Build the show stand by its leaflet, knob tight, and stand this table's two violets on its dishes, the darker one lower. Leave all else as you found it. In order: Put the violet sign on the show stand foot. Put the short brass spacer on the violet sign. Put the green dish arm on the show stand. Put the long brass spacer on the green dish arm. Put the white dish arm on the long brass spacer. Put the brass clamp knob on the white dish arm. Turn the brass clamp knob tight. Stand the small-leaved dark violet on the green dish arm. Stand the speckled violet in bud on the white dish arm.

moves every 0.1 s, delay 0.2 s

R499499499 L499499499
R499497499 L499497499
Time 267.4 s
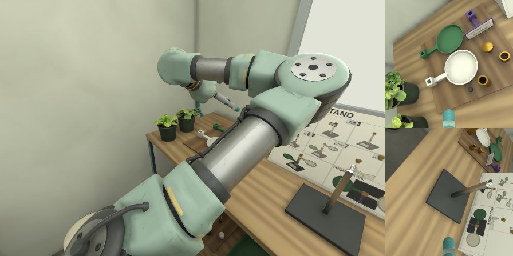C527 R603548270449554567569480570142t500418647i571541647m429541647e622566183 L525544389560556557564509424142t500582647i571459647m429459647e545516314 E558527

R499494499e500495501 L499494499e502499501
R499488500e500489501 L499488500e502493501
R498482500e500483501 L498481500e502486501
R498476500e500478502 L498476500e502481501
R498471499e500473502 L498471499e502477500
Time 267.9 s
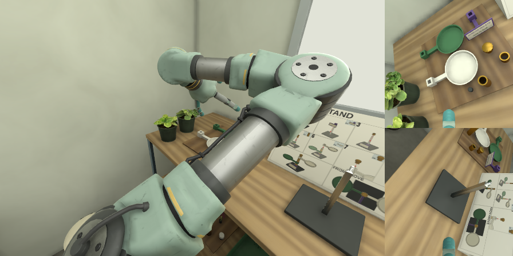C527 R603548270448554567569480570142t500418647i571541647m429541647e622566183 L525543389559557557564509424142t500582647i571459647m429459647e544515314 E558527

R499467499e500470502 L499468499e501475500
R499468499e500470502 L499468499e502476500
R499470500e500472502 L499470499e502477501
R499472500e500473501 L499472500e502477501
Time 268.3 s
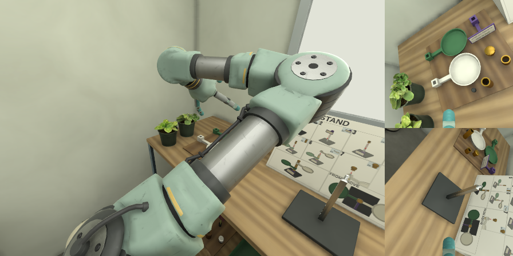C527 R603547270449554567569480569142t500418647i571541647m429541647e622564183 L524542389559557557564509424142t500582647i571459647m429459647e544514313 E558527

R499473500e500473501 L499473500e502478501
R499474499e500475501 L499474500e502479501
R499473499e500475501 L498473499e502479501
R498474499e500475501 L498474499e502479501
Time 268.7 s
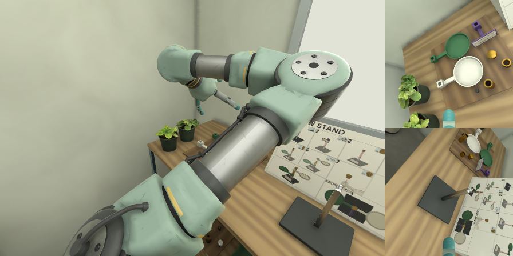C527 R603546270448554567569480570142t500418647i571541647m429541647e622564183 L525542389559557557564509424142t500582647i571459647m429459647e544514313 E558527

R498474500e500475501 L498474499e502479501
R498474500e500475501 L499474499e502479501
R499474499e500476501 L499474499e503479501
R499472499e500474502 L499472499e503478501
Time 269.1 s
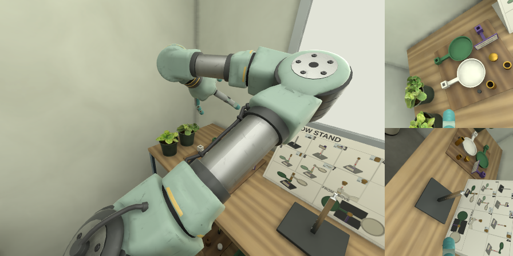C527 R603546270449554567569480570142t500418647i571541647m429541647e622565183 L524542389559557557564509424142t500582647i571459647m429459647e544514313 E558527

R499472499e500473501 L499472499e502477501
R498472500e500473501 L499473500e502477501
R498473500e500473501 L499473500e502477501
R498472499e500473501 L498472500e502477501
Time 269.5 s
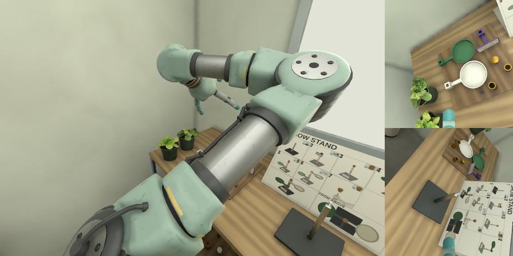C527 R603546270448554567569480570142t500418647i571541647m429541647e622564183 L524542389559557557564509424142t500582647i571459647m429459647e544513313 E558527

R499472499e500474501 L498472499e502478501
R499474499e500475501 L498474499e503479501
R499476499e500477501 L499476499e503480502
R499479500e500479500 L499479499e504481502
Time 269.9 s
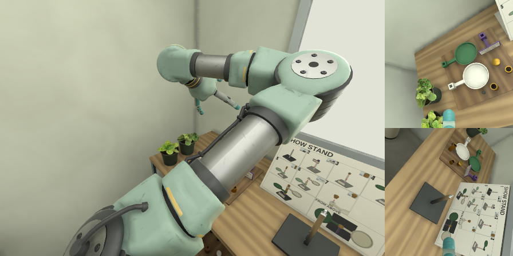C527 R603546270449554567569480570142t500418647i571541647m429541647e622565183 L524542389559557557564509424142t500582647i571459647m429459647e544514313 E558527

R499484500e500484500 L499484499e504487502
Le503494502
R498496499 L498496499
hold
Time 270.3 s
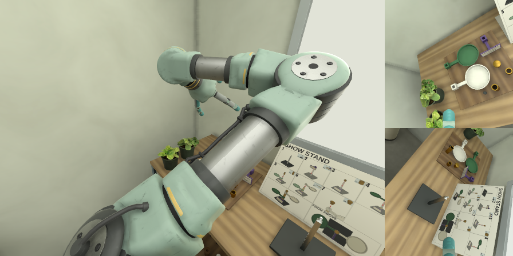C527 R603548270449554567569480570142t500418647i571541647m429541647e622567183 L525544389560556557564509424142t500582647i571459647m429459647e545516314 E558527

hold
E496502
E476511
E444525
E413539
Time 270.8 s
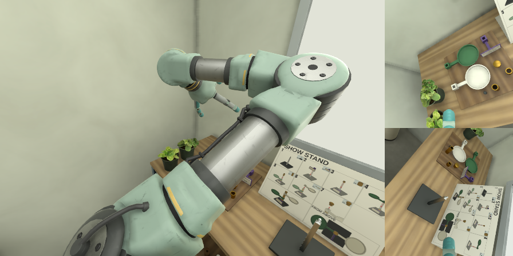C528 R602548271448554566568480570142t500418647i571541647m429541647e622566184 L523544389559557558565509425142t500582647i571459647m429459647e543515314 E558527

E395547
E398546
E422535
L499498499
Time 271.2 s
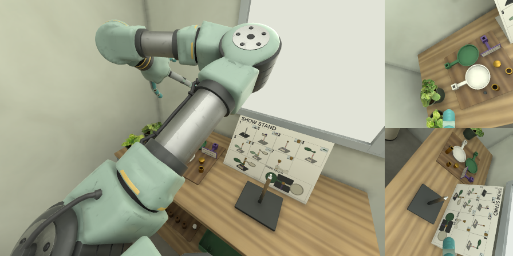C537 R581545305428554544540480590142t500418647i571541647m429541647e630563231 L465540388535557575587509452142t500582647i571459647m429459647e511512325 E537536

hold
hold
hold
hold
